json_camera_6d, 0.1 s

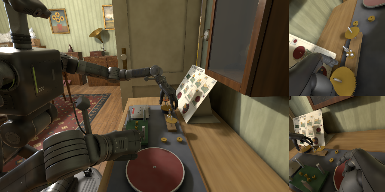R -55 134 462, -8 25 96, 99 -8 10, 47, tips 15 4 124, 16 89 125, 6 44 74, -10 40 66, -22 39 60. L 140 56 872, 5 94 34, -63 -24 74, 95, tips 15 9 124, 24 -101 126, 7 -103 126, -10 -40 66, -21 -39 60. Base. Camera 431, -3 -94 -35
{"right": {"position": [-0.055, 0.134, 0.462], "rotation": [-0.100, -0.964, 0.245, 0.992, -0.077, 0.102], "gripper": 0.047, "thumb": [0.015, 0.004, 0.124], "index": [0.016, 0.089, 0.125], "middle": [0.006, 0.044, 0.074], "ring": [-0.010, 0.040, 0.066], "little": [-0.022, 0.039, 0.060]}, "left": {"position": [0.140, 0.056, 0.872], "rotation": [-0.774, 0.253, -0.581, -0.632, -0.237, 0.738], "gripper": 0.095, "thumb": [0.015, 0.009, 0.124], "index": [0.024, -0.101, 0.126], "middle": [0.007, -0.103, 0.126], "ring": [-0.010, -0.040, 0.066], "little": [-0.021, -0.039, 0.060]}, "base": [0.000, 0.000, 0.000]}

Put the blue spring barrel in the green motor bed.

{"right": {"position": [-0.055, 0.134, 0.462], "rotation": [-0.100, -0.964, 0.245, 0.992, -0.077, 0.102], "gripper": 0.047, "thumb": [0.015, 0.004, 0.124], "index": [0.016, 0.089, 0.125], "middle": [0.006, 0.043, 0.075], "ring": [-0.010, 0.040, 0.067], "little": [-0.021, 0.039, 0.059]}, "left": {"position": [0.141, 0.073, 0.878], "rotation": [-0.774, 0.253, -0.581, -0.632, -0.235, 0.739], "gripper": 0.091, "thumb": [0.015, 0.004, 0.125], "index": [0.024, -0.102, 0.126], "middle": [0.007, -0.102, 0.125], "ring": [-0.010, -0.040, 0.066], "little": [-0.021, -0.039, 0.060]}, "base": [0.000, 0.000, 0.000]}
